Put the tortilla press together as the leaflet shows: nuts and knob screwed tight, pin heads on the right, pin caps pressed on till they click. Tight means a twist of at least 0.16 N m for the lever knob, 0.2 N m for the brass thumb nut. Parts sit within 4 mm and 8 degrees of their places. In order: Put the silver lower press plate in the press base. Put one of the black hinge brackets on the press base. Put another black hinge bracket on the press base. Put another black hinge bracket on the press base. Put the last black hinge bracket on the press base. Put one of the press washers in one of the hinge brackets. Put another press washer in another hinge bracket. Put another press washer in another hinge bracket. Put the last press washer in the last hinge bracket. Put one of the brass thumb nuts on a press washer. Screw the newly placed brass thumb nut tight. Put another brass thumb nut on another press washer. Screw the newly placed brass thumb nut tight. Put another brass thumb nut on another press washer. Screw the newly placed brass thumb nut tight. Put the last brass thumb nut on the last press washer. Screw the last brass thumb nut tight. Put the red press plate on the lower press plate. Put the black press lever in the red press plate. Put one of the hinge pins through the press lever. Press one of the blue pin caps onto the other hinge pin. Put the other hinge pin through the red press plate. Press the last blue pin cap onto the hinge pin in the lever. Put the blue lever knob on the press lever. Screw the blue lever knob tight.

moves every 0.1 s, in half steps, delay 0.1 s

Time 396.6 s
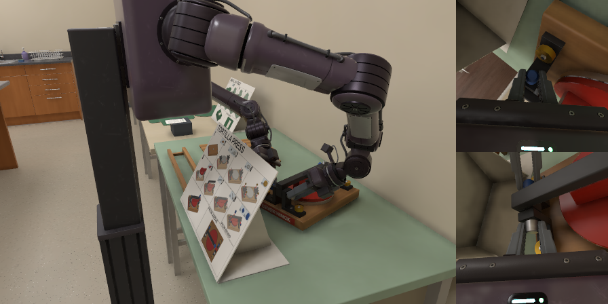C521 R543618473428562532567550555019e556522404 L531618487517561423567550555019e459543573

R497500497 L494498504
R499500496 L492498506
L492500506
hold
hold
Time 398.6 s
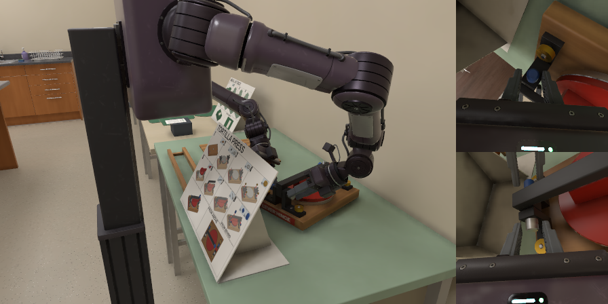C521 R545616471428562532567550555031e557520403 L530616489518561423567550555031e457541575

R524460485 L490462539502500501511
R508458494 L493466535
R491460501 L493476534504502499500
R491474503 L493490554509504497500
L490504583516506495500
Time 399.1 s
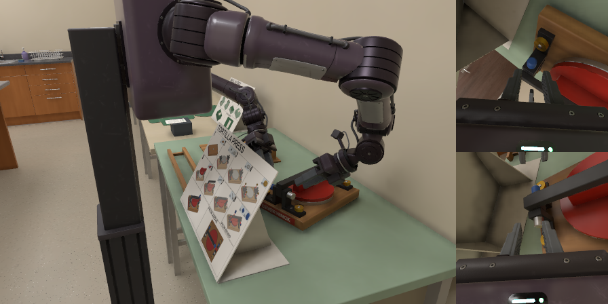C521 R548606470428562532567550555031e558515399 L528609499517563424568548556039e453535579

L489514606523510493500
L488516616529514495500
L487516618531516495500
L488514616532516493500
L485516617532516493500
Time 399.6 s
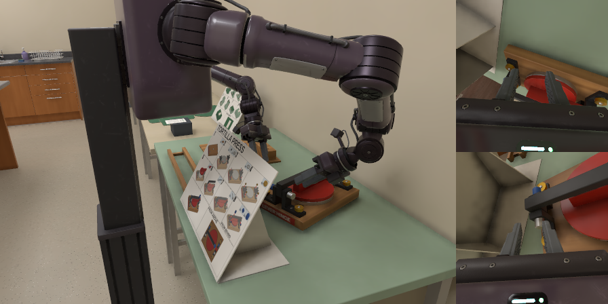C521 R548606471428562532567550555031e558515399 L525613530513579440576530557042e449526584

L485514619531516495500
L487514618530516497500e508476507
L489514618532516500500
L489512618532518500500
L487512618532518500500
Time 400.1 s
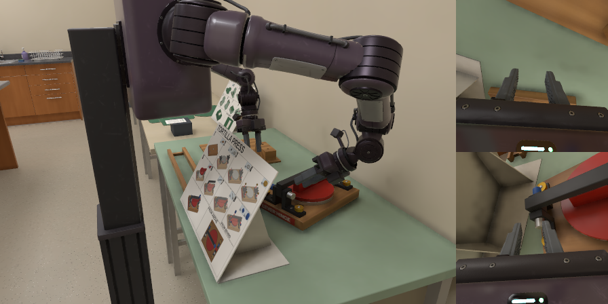C521 R548606470428562532567550555031e558515399 L521617566508594466586511549042e449518586

R497498497 L487512618532518500500
L487512618529518501500
L485512617528518503500
L488510616528518503500
L490510610524516504500
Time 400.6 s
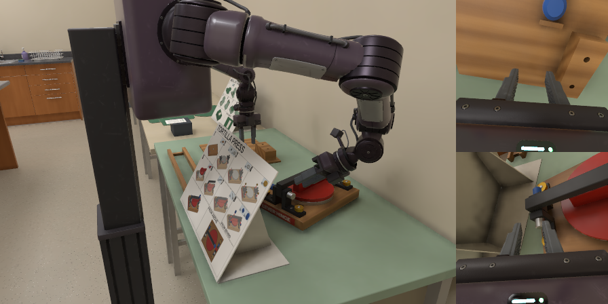C521 R548606470428562532567550555031e558515399 L517621600502600492594501535042e452517586

L489508597518510504500
L491504573510504501500
L494502544504502499500
L498500520
hold
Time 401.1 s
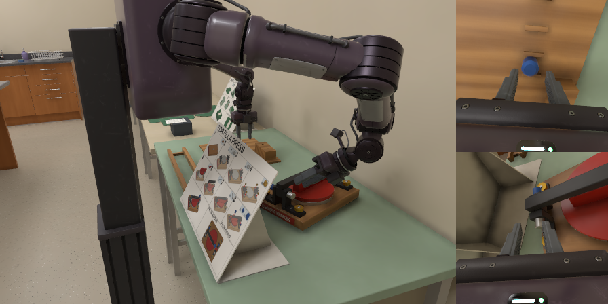C521 R548606471428562532567550555031e558515399 L514623618500600500596500530042e457518585

hold
hold
hold
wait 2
L497496495
hold
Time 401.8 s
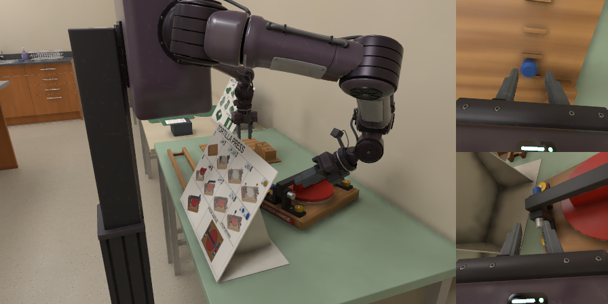C521 R548606470428562532567550555031e558515399 L515623617500600500595500530042e457518585

hold
hold
L496512492
L495528488
L495540490
L496544494
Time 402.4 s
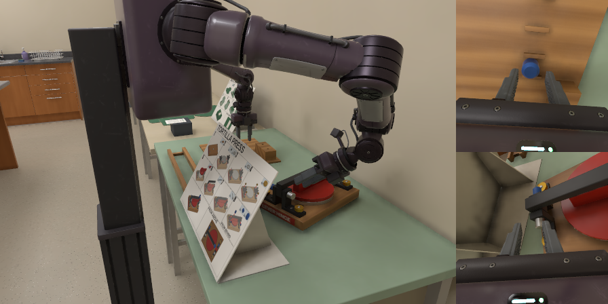C521 R548606470428562532567550555031e558515399 L514626616500600500595500530042e457520585

L497538497
L499528497
L499514497
L497502497
hold
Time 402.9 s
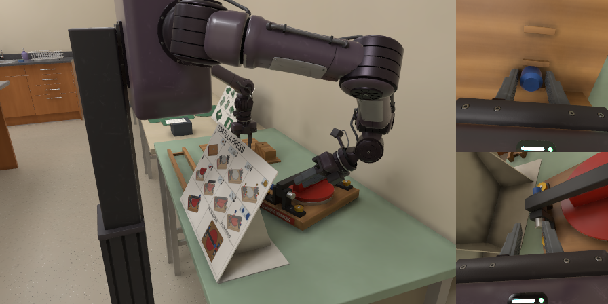C521 R548606470428562532567550555031e558515399 L514635616500600500595500530042e461525583

L497496497502500501460
L499498497500500500460
L499498497500500500460
hold
L499496496500500500467
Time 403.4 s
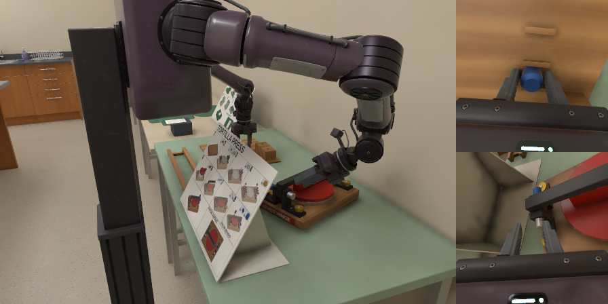C521 R548606470428562532567550555031e558515399 L514635616500600500595500530031e461525583

hold
hold
hold
L497498497
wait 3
L499480497
L499458497
L499428497500498500500e482462515
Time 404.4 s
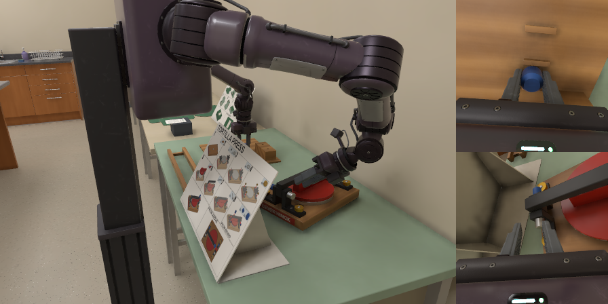C521 R548606470428562532567550555031e558515399 L514633616500600500595500530030e459522584

L499404496500494500500e475452517
L502400488500488500500
L511410474500480500500
L530430447499470502500
L547452421499460502500
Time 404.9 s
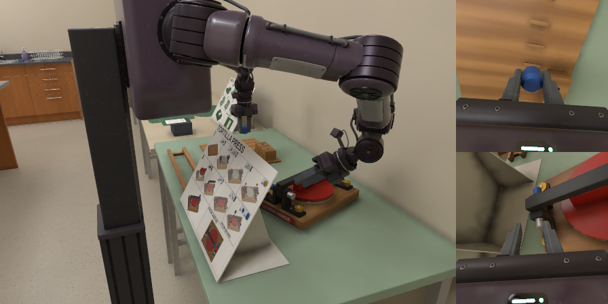C521 R548606470428562532567550555031e558515399 L516609612501600500591499541030e452512587

L559472401500456500500
L560486398500454500500
L561492396500454500500e559512486
L559494397498454499500e571502483
L559492397498454499500e574490480
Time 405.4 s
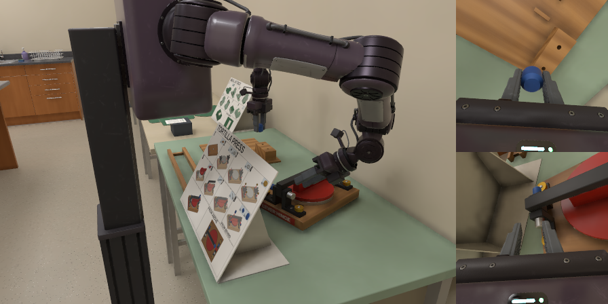C521 R548606470428562532567550555031e558515399 L531604589500600501569500572030e461515586

L561494396500454500500e580486473
L561494396500454500500e584486466
L559494397500454500500e584486460
L559492397500454500500e585488452
L561492398500454500500e584492443
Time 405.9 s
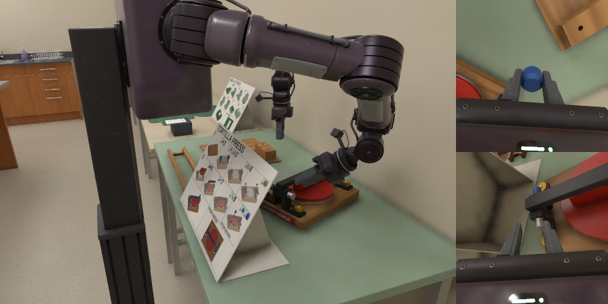C521 R548606470428562532567550555031e558515399 L549603561500600500532500595030e481511579

L561494398500454500500e582490434
L559494397501454498500e580494427
L559492397501454498500e575498419
L558494399498456499500e574488408
L556494405498466499500e568486402
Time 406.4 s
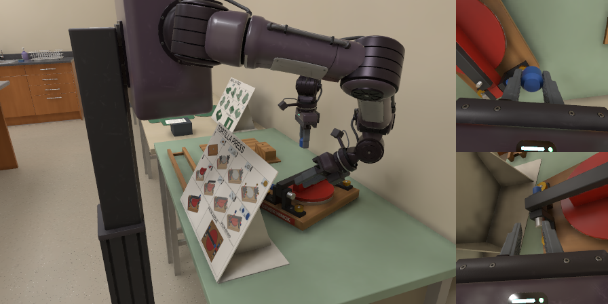C521 R548606470428562532567550555031e558514399 L569602531500600500485500599030e507508557

L551494414501478498500e552498405
L536494434501488498500
L522496459
L508496482
hold
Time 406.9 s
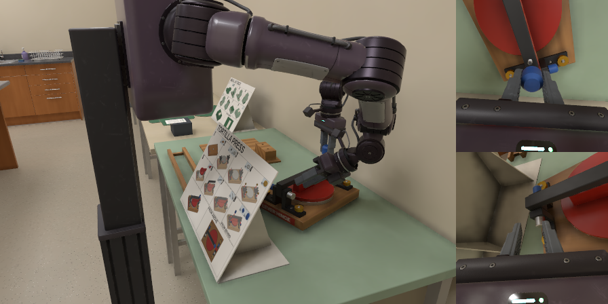C521 R548606470428561532567550555031e558515399 L580601513500600500470500595030e515508541

hold
L495498503500498500500
hold
hold
hold
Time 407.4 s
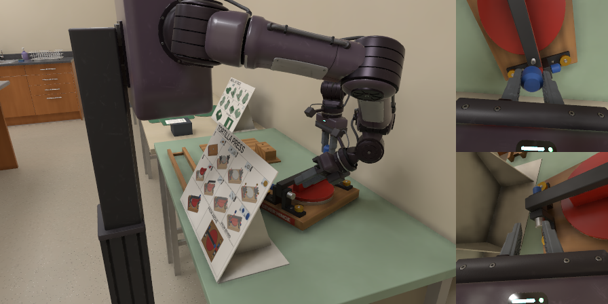C521 R548606470428561532567550555031e558515399 L580601513500600500469500595030e515508540

hold
L495500503
L494500506
hold
hold
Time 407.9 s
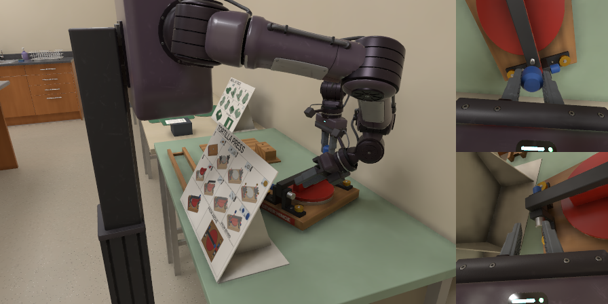C521 R548606470428561532567550555031e558515399 L580601514500600500469500595030e515508541

hold
L494500500
L492504499
L490506499
L488506498
L490508499
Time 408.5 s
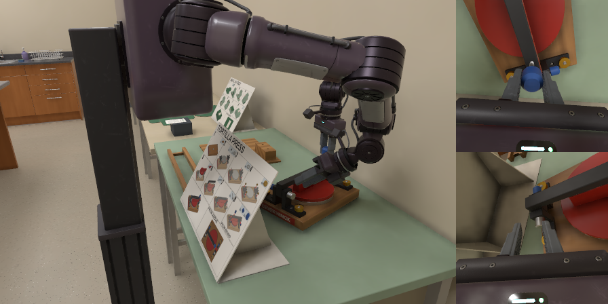C521 R548606470428561532567550555031e558515399 L579602513500600500469500595030e515509542

L490508499
L490508497
L490508497
L492508499
L494510500
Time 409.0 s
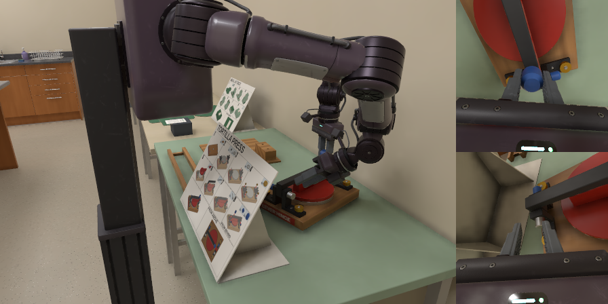C521 R548606470428561532567550555031e558515399 L577605512500600500469500595030e514510542

L496510501
L496508501
L496508501
L496510501
L497506501
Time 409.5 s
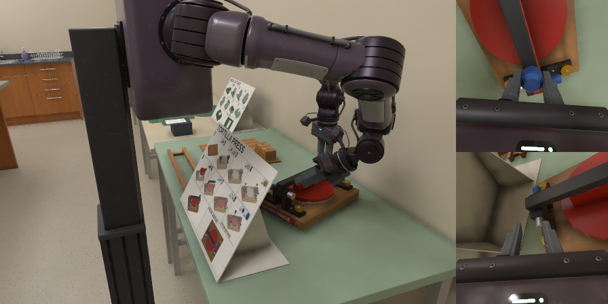C521 R548606470428561532567550555031e558515399 L577608512500600500469500595030e514512542

L496498501
hold
L497498501
hold
hold
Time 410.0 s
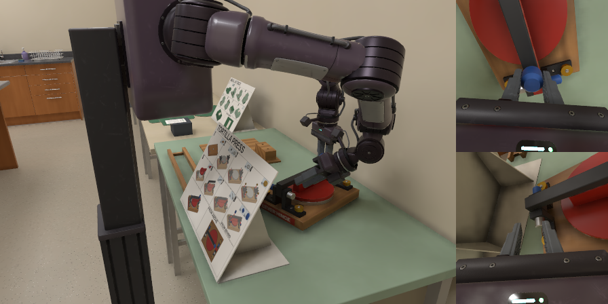C521 R548606470428561532567550555031e558515399 L577608512500600500469500595030e514512542

hold
L496498501500548500500
L496498501500594500500
L496498501500608500500
L496498501500610500500e509476486
L495498503500610500500
